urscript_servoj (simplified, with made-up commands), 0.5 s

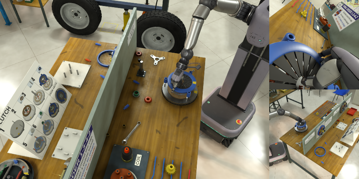R joints 122 25 15 88 59 6 -88, 613 -187 106, 5 7 -100, 99 10 6, 30, tips 18 18 96, 11 83 105, 5 38 53, -8 36 47. Torso joints 798. Base. Camera 1463 282 1244, -46 -43 -78, -69 73 0
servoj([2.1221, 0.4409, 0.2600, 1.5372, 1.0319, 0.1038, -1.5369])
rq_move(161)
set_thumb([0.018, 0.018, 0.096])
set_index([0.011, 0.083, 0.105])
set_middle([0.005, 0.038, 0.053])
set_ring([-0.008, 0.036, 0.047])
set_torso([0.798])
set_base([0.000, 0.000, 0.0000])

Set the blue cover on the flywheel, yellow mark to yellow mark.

servoj([2.1714, 0.3550, 0.1581, 1.5491, 1.1080, 0.0122, -1.5253])
rq_move(203)
set_thumb([0.015, 0.026, 0.092])
set_index([0.013, 0.058, 0.108])
set_base([0.000, 0.000, -0.0002])
